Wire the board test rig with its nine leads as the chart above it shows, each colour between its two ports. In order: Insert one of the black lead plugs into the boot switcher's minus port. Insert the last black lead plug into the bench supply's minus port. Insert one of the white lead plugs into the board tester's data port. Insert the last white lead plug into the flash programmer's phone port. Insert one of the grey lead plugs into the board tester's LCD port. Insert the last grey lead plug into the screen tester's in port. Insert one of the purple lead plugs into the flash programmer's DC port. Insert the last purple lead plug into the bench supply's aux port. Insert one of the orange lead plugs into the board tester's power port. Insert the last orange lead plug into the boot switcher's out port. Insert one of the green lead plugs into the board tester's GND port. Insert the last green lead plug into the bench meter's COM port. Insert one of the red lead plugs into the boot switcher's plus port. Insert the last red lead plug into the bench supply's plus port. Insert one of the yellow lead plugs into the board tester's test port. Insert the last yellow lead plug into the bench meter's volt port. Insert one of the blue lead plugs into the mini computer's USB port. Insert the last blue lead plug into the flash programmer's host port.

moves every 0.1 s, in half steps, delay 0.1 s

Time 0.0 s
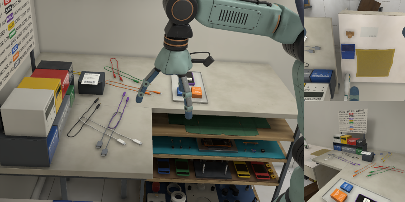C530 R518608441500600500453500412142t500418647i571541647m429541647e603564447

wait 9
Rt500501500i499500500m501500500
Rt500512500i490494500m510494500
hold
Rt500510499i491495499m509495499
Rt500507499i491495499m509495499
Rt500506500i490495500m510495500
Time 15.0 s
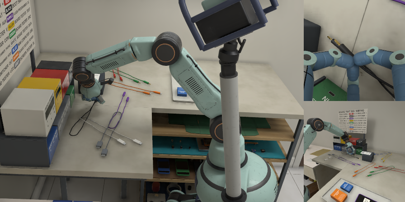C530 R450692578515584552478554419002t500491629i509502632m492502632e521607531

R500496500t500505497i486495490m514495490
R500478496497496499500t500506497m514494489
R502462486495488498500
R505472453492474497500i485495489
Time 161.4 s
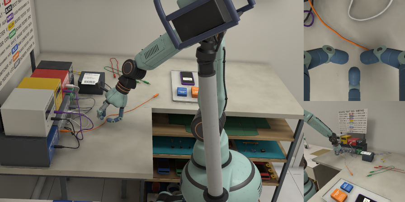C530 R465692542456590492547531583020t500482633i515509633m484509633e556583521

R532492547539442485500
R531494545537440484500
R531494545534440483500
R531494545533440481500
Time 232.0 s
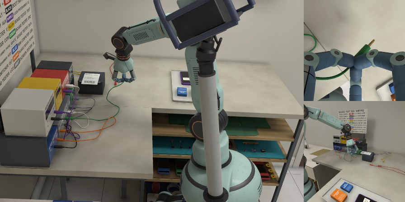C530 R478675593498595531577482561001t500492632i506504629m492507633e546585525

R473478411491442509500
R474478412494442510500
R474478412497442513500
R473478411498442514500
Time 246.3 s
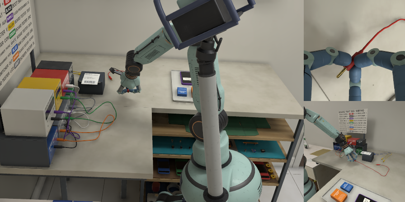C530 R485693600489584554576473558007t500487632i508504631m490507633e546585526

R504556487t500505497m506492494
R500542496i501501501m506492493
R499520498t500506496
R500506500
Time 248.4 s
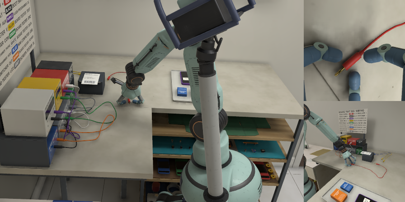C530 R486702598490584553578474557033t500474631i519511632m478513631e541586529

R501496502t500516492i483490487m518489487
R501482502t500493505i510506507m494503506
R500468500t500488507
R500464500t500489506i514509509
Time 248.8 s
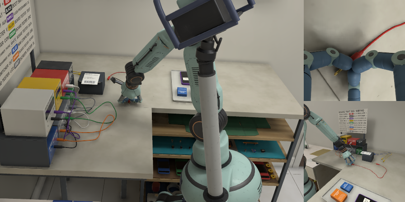C530 R486699598490584553578473557012t500483629i510505627m488507627e543586527

R500478500
R500492500t500499501
hold
hold
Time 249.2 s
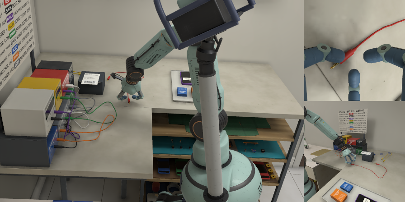C530 R486695598490584553578473557031t500476633i520512633m480511633e545585526

R500482500t500506500i496497500m505498500
R500466500496498497500
R501470502489492492500t500501500i499500500m501500500
R499482503483486488500t500505497i494497496m506496496
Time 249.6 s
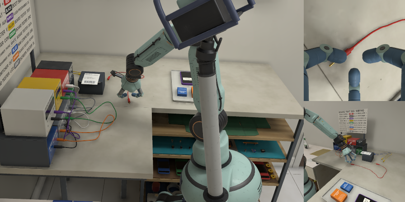C530 R486691598491585552576473559022t500481633i517510633m484510633e548584524

R500486504479482486500t500499499i499500499m501499499
R500486504477478485500t500504497i493496496m507496496
R498486505472474485500t500508496i489493493m512493493
R497488508469472487500t500510495i487492492m513493491
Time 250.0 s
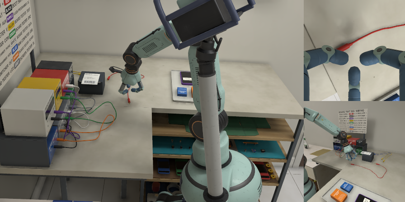C530 R486688598494593536564476573014t500483630i513507630m488507630e545585526

R496490513464466487500t500497503i505503504m494503504
R496494518460462487500
R496498522453456487500
R496502524449452492500m496503502
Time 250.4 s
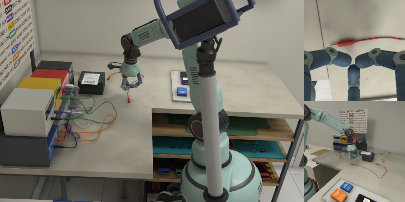C530 R486686600498600506540495592015t500483632i513508631m487507631e537589538

R497508526447452497500
R497512526446454500500
R497512526448456504500
R498512523454462507500
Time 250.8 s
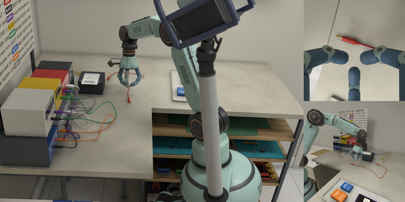C530 R485687605505594467506532594020t500482632i515509632m484509632e526602559

R498510519465472506500
R500508513476482505500
R501506506487490502500
hold
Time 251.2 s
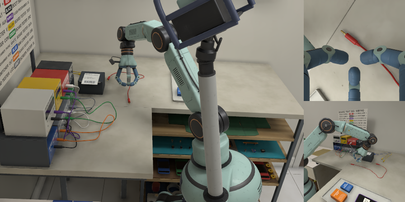C530 R485688608508584447487554583020t500482632i515509632m484509632e523611569

hold
hold
R502518486500502500500
R504538471
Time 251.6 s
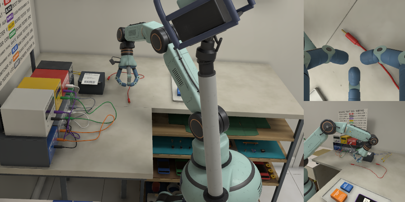C530 R485690607509584447487554583020t500482632i515509632m484509632e522611569

R504546467500502500500
R504544471
R504536480
R502530490
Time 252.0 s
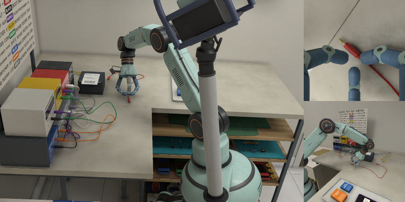C530 R486699600508584446488554583020t500482632i515509632m484509632e522610567

R502526495
R500522496
R501514497
Rm500502501
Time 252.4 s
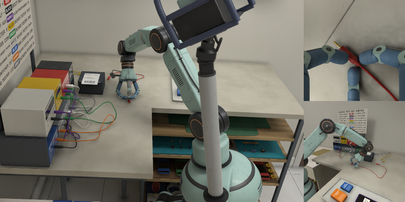C530 R486703600508585447487553584019t500482632i515507631m485507631e522610567

R500512496i500502502
Ri500503502m500503502
Rt500505500i497500502m503501502
Ri496500501m504500501
Rt500505500i496499501
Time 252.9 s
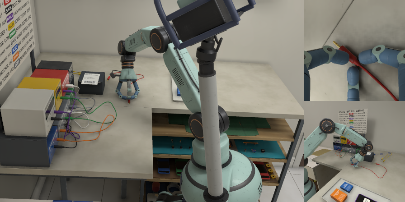C530 R486703600508585448487553584014t500485632i514506632m486506632e522610567

Rt500499500i495499500m505500500
Ri495499500m505499500
Ri495499500
Ri495500500m504500501
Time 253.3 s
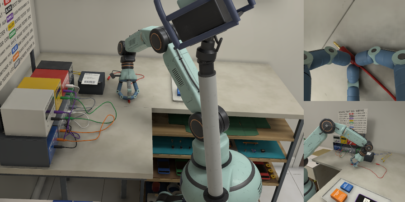C530 R486703600508585447487553584009t500485632i510503632m489504632e521610567

Ri499502500m501502500
Rt500503499i495500497m505500497
hold
hold
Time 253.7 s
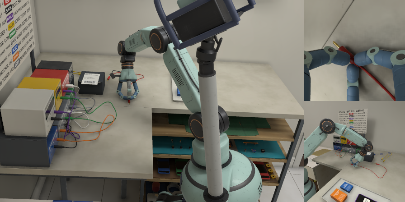C530 R486703600508585447487553584008t500485631i509503632m489503632e521610567

hold
hold
hold
hold
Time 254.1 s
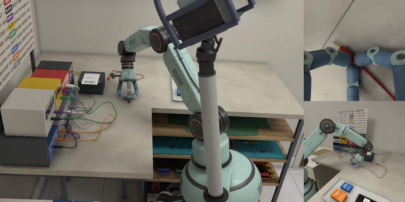C530 R486703600508584447487554584007t500486631i509503632m489503631e521610567

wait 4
R501504497
R501498497
R501488497i494499496
R499478498t500501500i494498496m506499497
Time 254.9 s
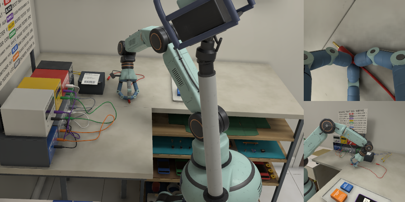C530 R486702600508584447487554583006t500487631i509504632m490504632e522610567

R500468500t500502499i494498496m506498496
R500464500t500503499i493498496m507498496
R500462500i492497495m508497495
R500466500t500503499
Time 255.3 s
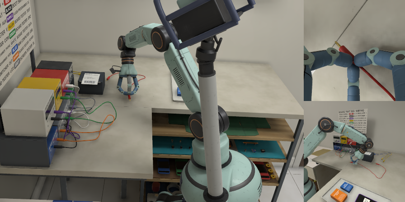C530 R486694600508584447487554583004t500489630i508503632m490504632e523607565

R500480500i491496494m509496494
Rt500504498i489496493m511496493
R500500500t500504498i489495492m511495493
Rt500504498i488495491m512495492
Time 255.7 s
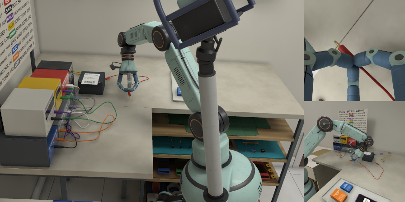C530 R486692600508584447487554583002t500491629i508502632m491503632e524607564

Rt500505498i487495491m513495491
Ri486495490
Rm514495490
R499486498499498503500t500505497i486494489
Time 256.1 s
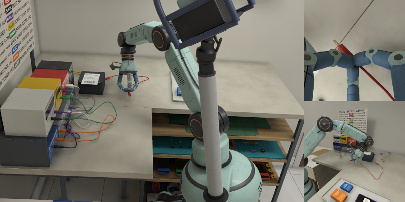C530 R486692599508584447487554583001t500491630i508502633m491503633e524607564

R497466495499492507500
R487462475502480517500
R470474445504466530500
R458486425505456538500t500506497
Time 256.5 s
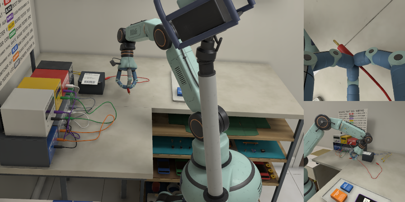C530 R483685593505586448468550580001t500491630i508502633m491502633e525602558

R453490416505450542500
R456492417508446543500i485494489m514494489
R459492422508444543500
R461494426510442542500
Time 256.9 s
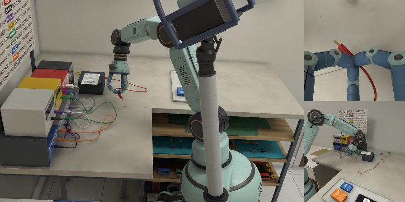C530 R472683575497589454425529560001t500492630i508502633m491503633e529595545

R464494428512442541500
R467494429513442540500
R470494430513444540500
R472494431515442539500
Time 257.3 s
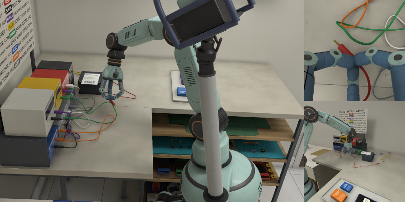C530 R465682560489591460402497522001t500492630i508502633m491503633e534590535

R475494432517442538500
R477496431519442538500
R479496432521442537500
R482496433521440534500
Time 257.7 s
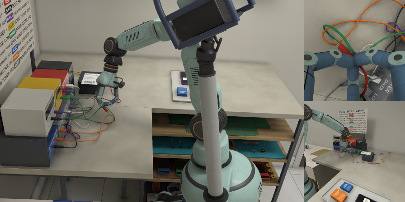C530 R459681545479592466408470475001t500492630i508502633m491503633e541586528

R485498434522442531500
R485498434525442532500
R487496433525442532500
R487496433526442530500
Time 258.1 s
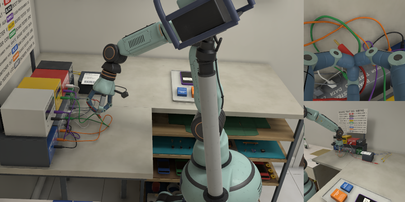C530 R455681530471592472438460432001t500492630i508502633m491503633e548584524

R487498433528442529500
R487498433530442528500
R486496431532442529500
R486496427533440526500
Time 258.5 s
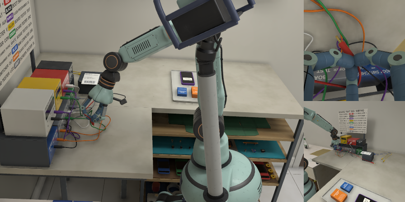C530 R452681516462590479483471406002t500491630i506502633m490498633e553583524

R486498422535440525500
R485498420539440525500
R485496420541442524500t500507496m516501491
R484494419540442522500
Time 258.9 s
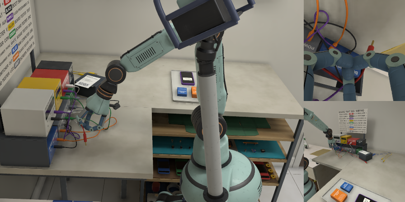C530 R448680500454588485529499404000t500491630i502502631m491495631e552584525

R482498420541442520500
R482500419543444519500t500507496i490493491
R484500423543446519500
R498516443543446519500
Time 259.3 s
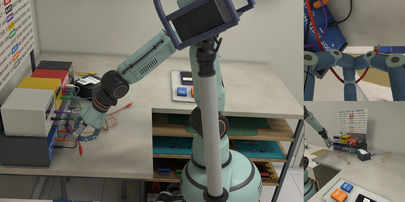C530 R445680482447584492563533430000t500492631i502503631m491497632e546585523

R519542479544448516500t500507496
R529554513543450514500m516499490
R526552534539456512500
R498546532537460511500
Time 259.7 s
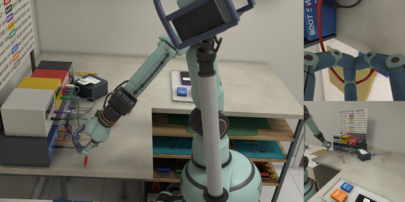C530 R449690483440580497577557472000t500492631i502503631m491497632e544585522

R458536514534466510500
R443528502526476507500
R451522500515488504500
R470512502505496502500
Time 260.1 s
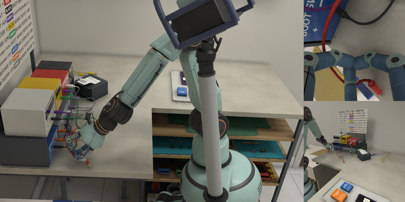C530 R440697485437577500577563498000t500493631i502503631m491497632e534588517

hold
hold
hold
hold
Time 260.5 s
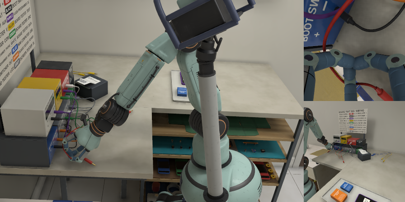C530 R438697485436577500577564499000t500493631i502503631m491497632e533589517

hold
hold
R507482501
R517466503
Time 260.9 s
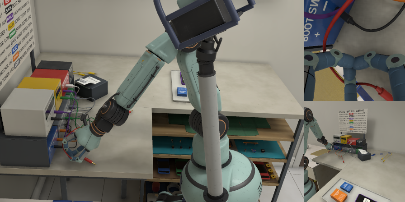C530 R439695485436577500577564499000t500493631i502503631m491497632e534588518

R524460504
R525462505
R532470511
R543478519
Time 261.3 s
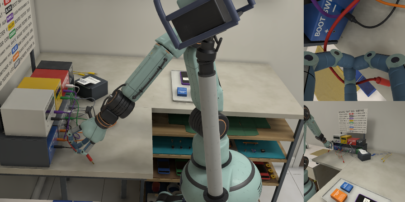C530 R445687487436577500577564499000t500493631i502503631m491497632e544585522

R549488522
R550496524
R550500524
R550498524
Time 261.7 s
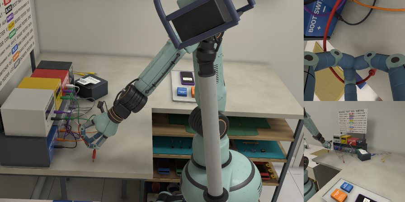C530 R456685492436577500577564499000t500493631i502504631m491497632e555583527

R547498523
R541498520
R526500512
hold
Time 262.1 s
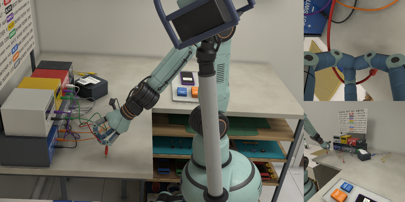C530 R464685496436577500577564499000t500493631i502504631m491497632e563583531

hold
hold
hold
R504516503502498490500m516497490
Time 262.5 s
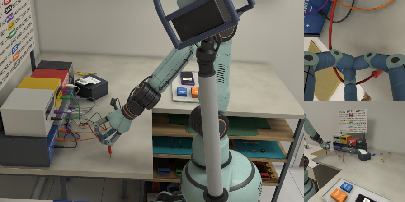C530 R464685496436577500577564499000t500493631i502504631m491497632e563583531

R510534506501498479500t500504497i494494493m512499492
R511542508500500473500t500497500i503500498m503504497
R513542509500498473500t500491502i512504501m495509500
R514540511500498473500t500490502i513505501m493510501
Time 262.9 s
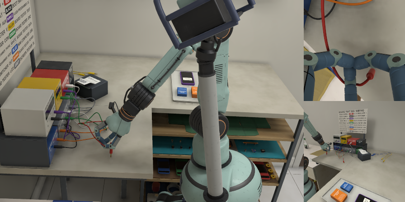C530 R467694498451587500587549500002t500489631i506504631m490501631e558583528

R517532516500500473500m493511502
R523518524501500475500i505503501m494509502
R526506530500498478500m496506501
R528500533501500479500
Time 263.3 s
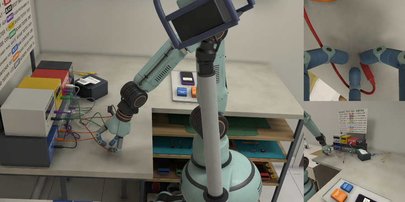C530 R473698503468595500595532500022t500482633i515509632m483512633e556583526

R527496531501500479500
R524490530499500480500
R523484529501500484500m500499500
R521472521502500490500m501498500
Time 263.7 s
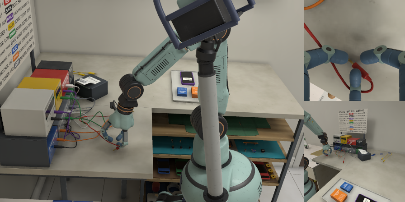C530 R479696510481598499598519500023t500482633i516509633m482512633e559583526

R514464511m502498500
R507476505m502498500
hold
Rm501498500
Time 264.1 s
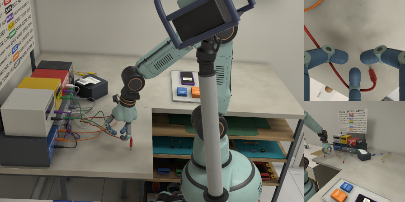C530 R481691511483598500598517500021t500482633i516509633m484510633e564583527

Rm501499499
Rm501499499
hold
Rt500504503i499500503m502499503
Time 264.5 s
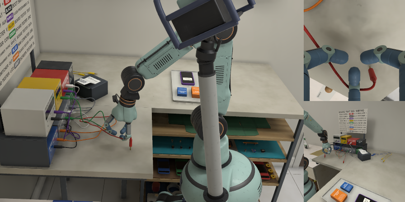C530 R481691511483598500598517500020t500482633i516509633m484509632e563583527

Rt500519506i502503513m497502514
Rt500536504i497502519m501499520
Rt500544495i498503518m499500518
Rt500533490i495500509m503497509
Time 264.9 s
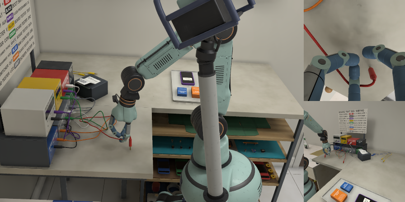C530 R481691511483598500598517500023t500515639i517513652m482510653e563583527

Rt500518491
Rt500504498i495498500m504497500
Rt500499501i483490493m518490492
Rt500490505i450467442m553470441
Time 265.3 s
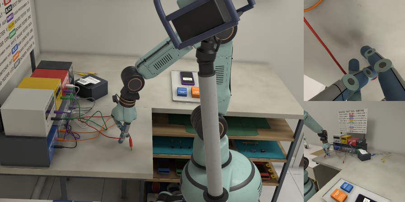C530 R481691511483598500598517500023t500531632i510510654m488506654e563583527

Rt500478507i462474387m540478385
Rt500474503i497496373m503508375
Ri505507387m486523396
Rt500470516i509510395m489523413
